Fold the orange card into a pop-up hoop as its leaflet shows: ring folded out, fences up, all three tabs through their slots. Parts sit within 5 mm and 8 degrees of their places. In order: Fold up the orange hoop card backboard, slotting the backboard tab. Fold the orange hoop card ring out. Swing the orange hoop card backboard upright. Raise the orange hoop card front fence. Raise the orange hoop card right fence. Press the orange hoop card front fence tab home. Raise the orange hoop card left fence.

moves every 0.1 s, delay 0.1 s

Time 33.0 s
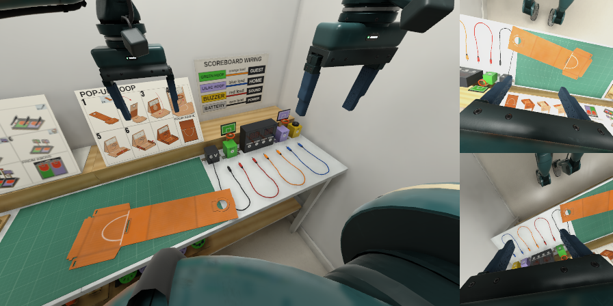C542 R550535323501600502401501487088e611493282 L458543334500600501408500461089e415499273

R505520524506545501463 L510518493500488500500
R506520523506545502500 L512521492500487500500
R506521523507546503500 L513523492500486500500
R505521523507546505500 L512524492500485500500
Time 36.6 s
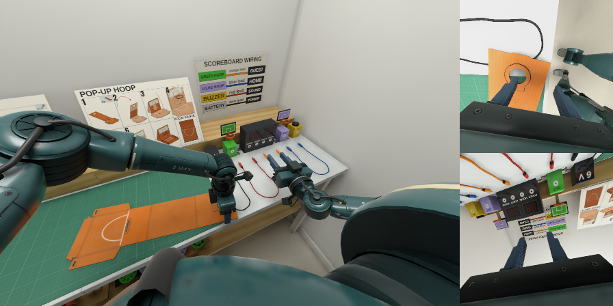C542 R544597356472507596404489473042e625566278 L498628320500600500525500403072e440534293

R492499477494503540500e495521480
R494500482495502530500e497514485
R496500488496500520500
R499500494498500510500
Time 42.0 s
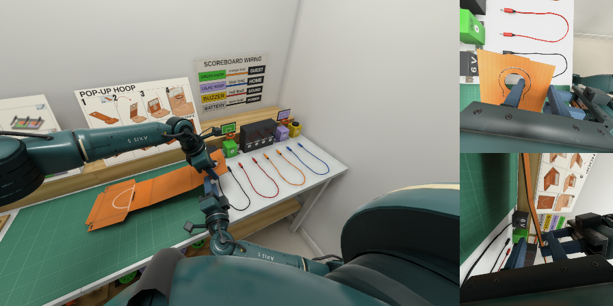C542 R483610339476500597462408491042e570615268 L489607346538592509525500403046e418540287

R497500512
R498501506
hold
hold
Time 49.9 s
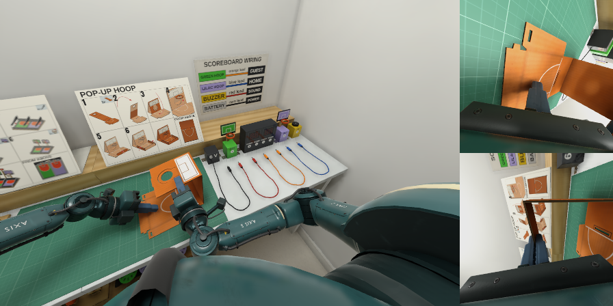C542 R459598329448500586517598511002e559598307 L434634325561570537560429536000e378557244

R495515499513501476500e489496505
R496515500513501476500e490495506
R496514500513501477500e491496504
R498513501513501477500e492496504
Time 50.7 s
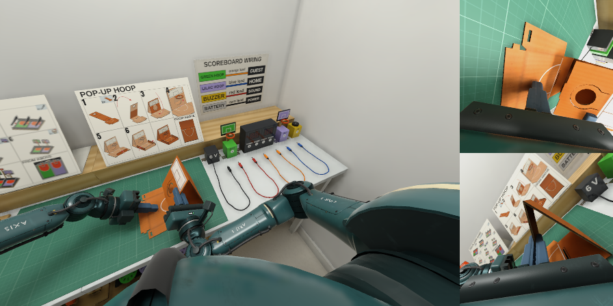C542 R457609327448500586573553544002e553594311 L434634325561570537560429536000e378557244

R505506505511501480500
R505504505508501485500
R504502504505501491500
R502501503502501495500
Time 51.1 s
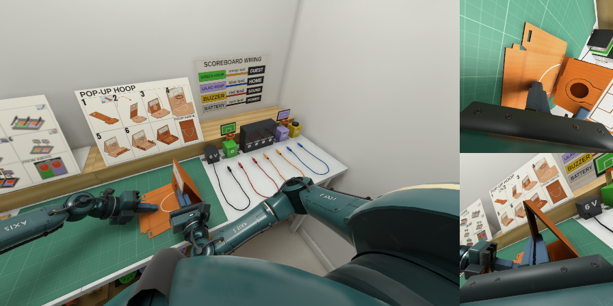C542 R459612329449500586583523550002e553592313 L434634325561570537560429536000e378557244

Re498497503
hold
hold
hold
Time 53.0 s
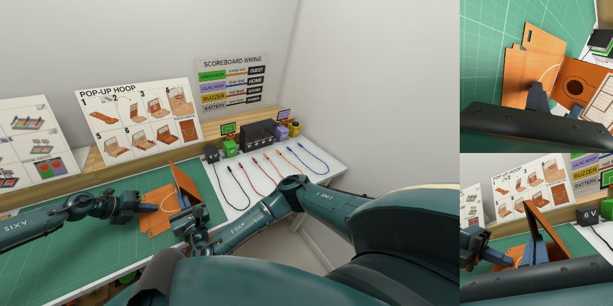C542 R458615328449500586586503551002e550591314 L434634325561570537561429536000e378557244

R497504500502501496500
R498504500501501497500
R499504501501501498500
R499506501
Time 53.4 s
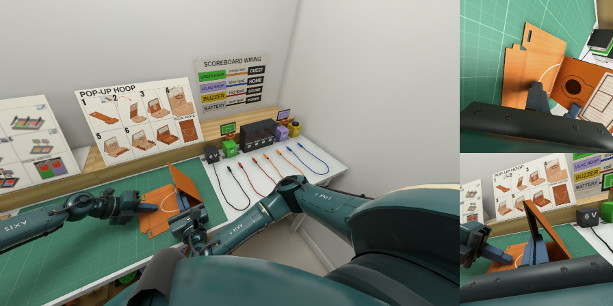C542 R457616328449500586586498551002e549591313 L433634325561570537561429536000e378557244

R499505501
R499506501500501499500
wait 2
L500502499499500500520
L500498499
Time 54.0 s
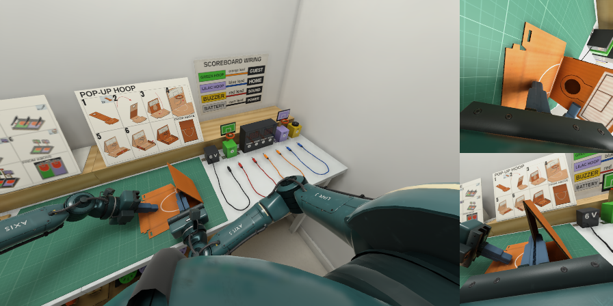C542 R457616328449499586586498551002e549591313 L433634325561570537561429536000e378557245

L500494499
L501491499
L509491505
L519490512
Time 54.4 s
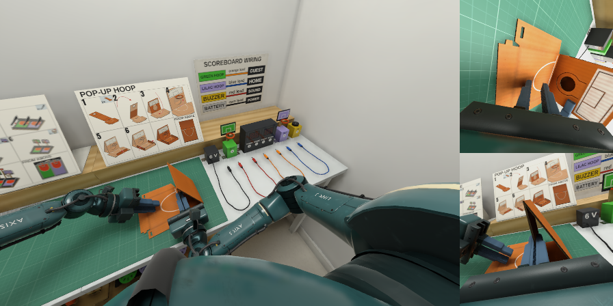C542 R457616328449499586586498551002e549591313 L435630325561571537561429536020e377555245

L526492515e510492524
L528493516
L525497515
L520500512
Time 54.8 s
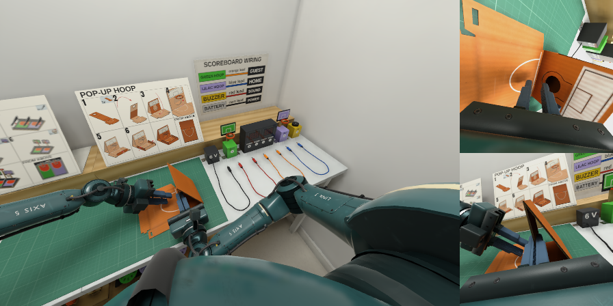C542 R457617328449499586586498551002e549592313 L446627332561571536561429536020e381552253

L513502509
L507505505
L505508503
L505508504
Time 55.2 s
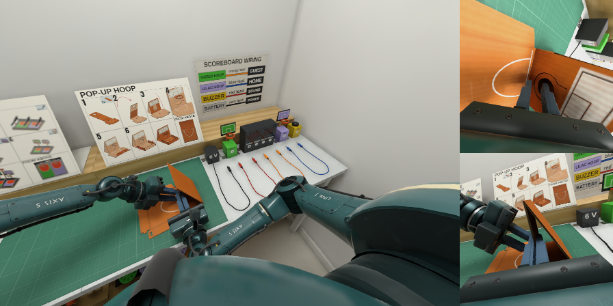C542 R457617328449499586586498551002e549592313 L452628335561571537561429536020e384552259

L503508503
L499507500
L495504498
L493503496
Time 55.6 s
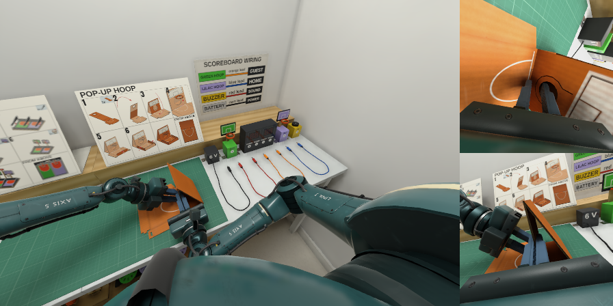C542 R457617328449499586586498551002e549592313 L452631335561570537561429536020e386554260

L492501496
L492500496
L492500496
L493500496
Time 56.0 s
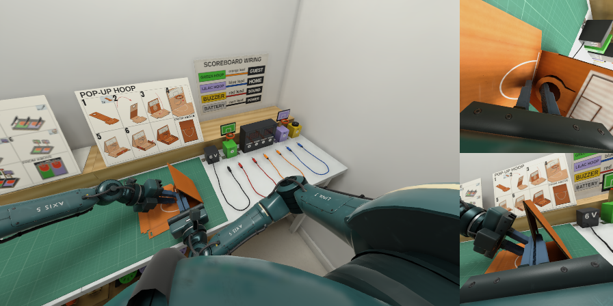C542 R457617328449499586586498551002e549592313 L449630334561570537560429536020e384554258

hold
L498501499
hold
hold
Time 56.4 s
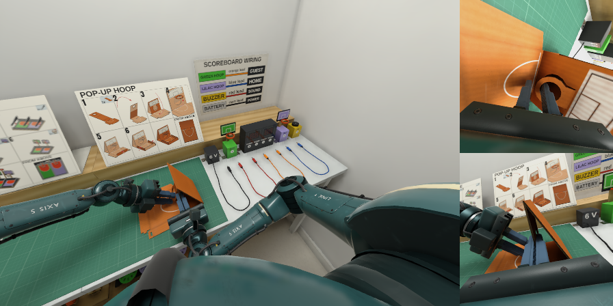C542 R457617328449499586586498551002e549592313 L448630333561570537560429536020e383554256

L499502500499501500497
hold
L499503500499500500497
hold
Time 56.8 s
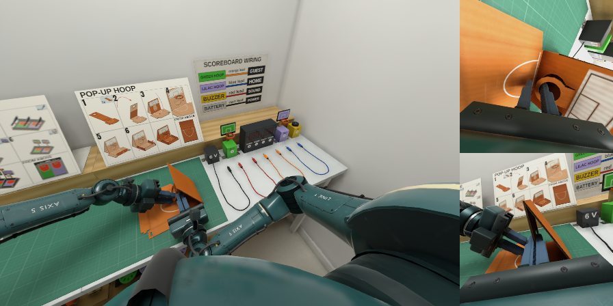C542 R457617328449499586586498551002e549592313 L448630333561570536560429536015e383554256

L499503499500500501497
hold
L498504499499500500497
hold
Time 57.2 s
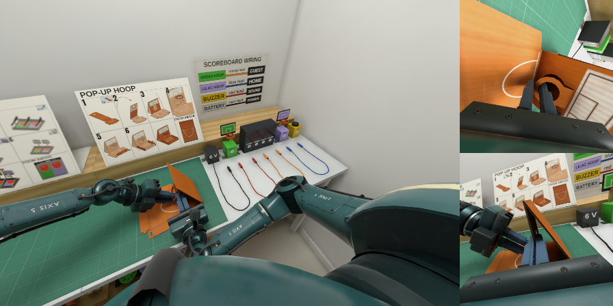C542 R457617328449499586586498551002e549592313 L448629333561570537560429536012e383554257

L498504498499500501497
hold
hold
L499505499
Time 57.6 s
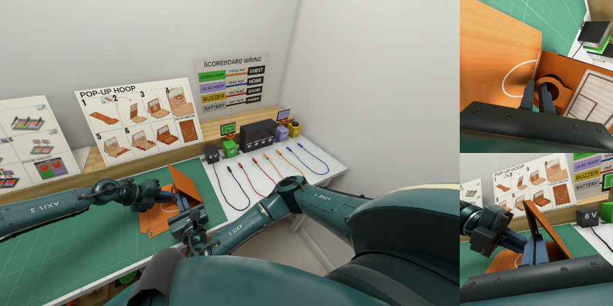C542 R457617328449499586586498551002e549592313 L448629333561570537560429536011e383554257

L500505499
L500504500
L501504500
L502504500
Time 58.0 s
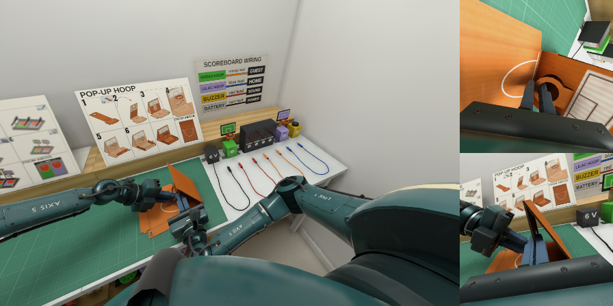C542 R457617328449499586586498551002e549592313 L449629333561570537560429536011e383554257

hold
L498501498
L494499496
L491495494
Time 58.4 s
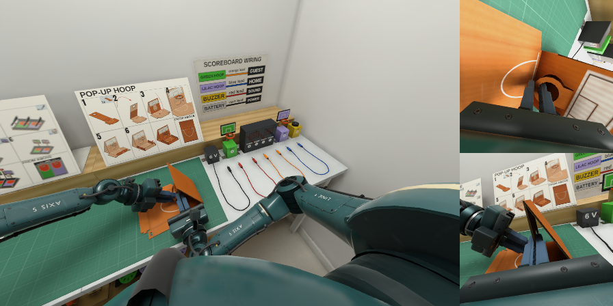C542 R457617328449499586586498551002e549592313 L449629333561571537560429537011e383553257

L488491492500501500500
L488488492
L490486493
L492484495
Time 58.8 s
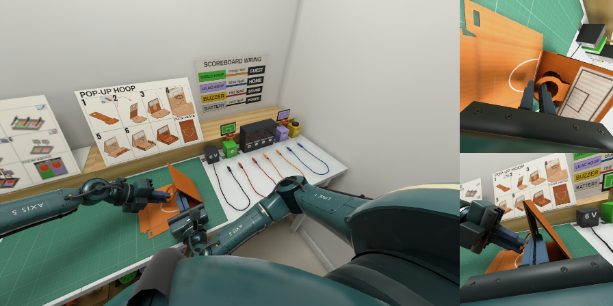C542 R457617328449499586586498551002e549592313 L444625331560571537561429537011e380551253

L494483496
L496482497
L498482498
L500482499
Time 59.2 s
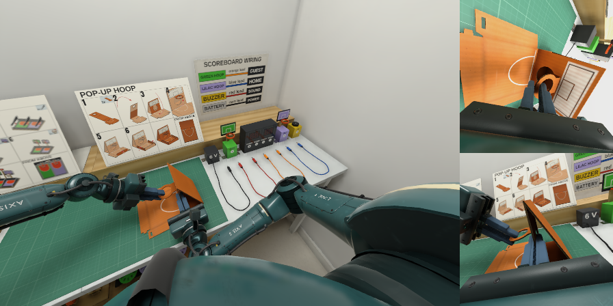C542 R457617328449499586586498551002e549592313 L442618329560571537561429537010e378547249

L502482500
L503482501
L505483502500501500497
L508484504
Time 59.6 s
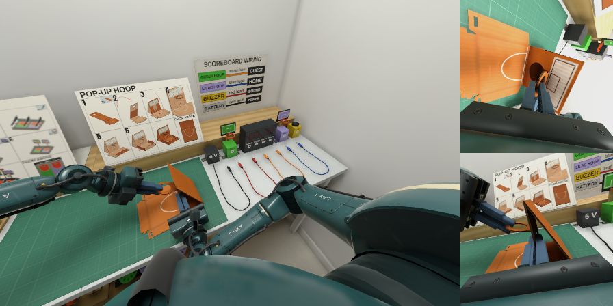C542 R457617328449499586586498551002e549592313 L443610329561571536561429536007e377542249

L509486506
L507491505
L506493504
L504496503
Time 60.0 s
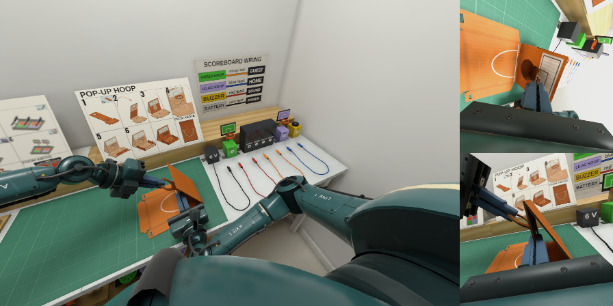C542 R457617328449499586586498551002e549592313 L446605331561571536561429536003e378539251

hold
hold
hold
hold
L501499501
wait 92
L499501500500500499521
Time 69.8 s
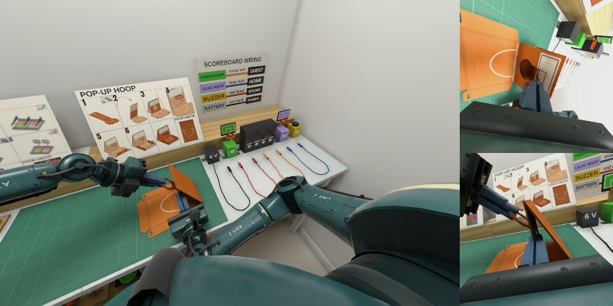C542 R457617328449499586586498551002e549592313 L446604332560571536561430536003e379538251

R500507501 L496505498
L492511496
L489516495
L486517494
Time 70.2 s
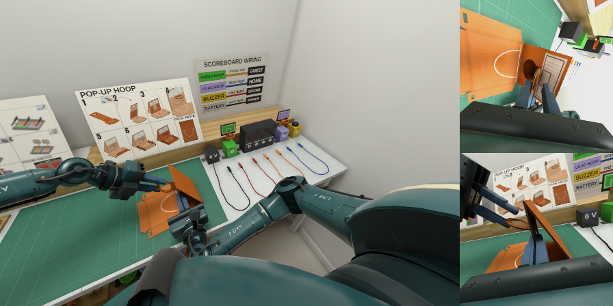C542 R457617328449499586586498551002e549592313 L444607330561571536561429536024e378540250

R500508501 L484517492
L480514488499500502500e495500489
L477513485497500505500e495493489
L477513483493500511500e497486495
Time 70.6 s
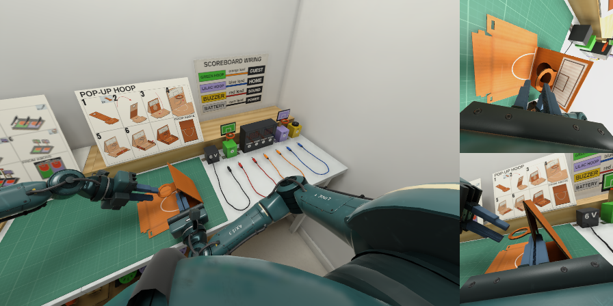C542 R457616328449499586586498551002e549591313 L437613326559572535563431537024e376542246

L478515481489500517500
R500509501 L480515480487500521500e506476512
L480515479486500524500e506485512
L479515478486500525500e506493512
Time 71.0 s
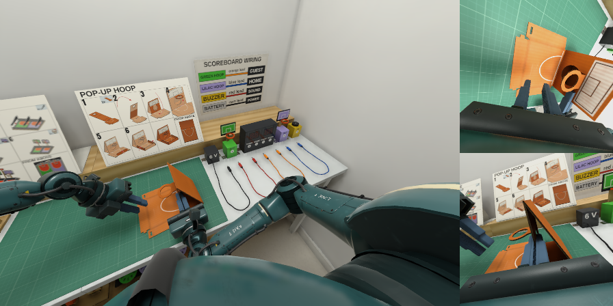C542 R457616328449499586586498551002e549591313 L428619317538590522577456546024e376535246

L479515479486500524500e506499513
R500510501 L482517483488500520500e508503516
L487518487491500516500e508506516
L491517492494500510500e504510509
